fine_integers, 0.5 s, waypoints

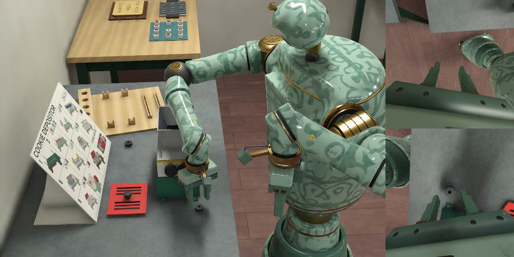R 391 -28 46, -1 0 -100, 97 25 -1, 48. L 312 348 327, -1 0 -100, -52 -85 0, 42. Base. Camera 733 1142 1125, -23 -80 -56, -96 29 -2
39089,-2837,4614,-19114,-24804,38,4832,31185,34845,32719,-30215,8488,104,4237,0,0,0

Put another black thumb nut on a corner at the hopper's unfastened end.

39032,-3029,1214,-19129,-24778,119,4999,31155,34806,32672,-30188,8549,75,4237,-9,-7,-1
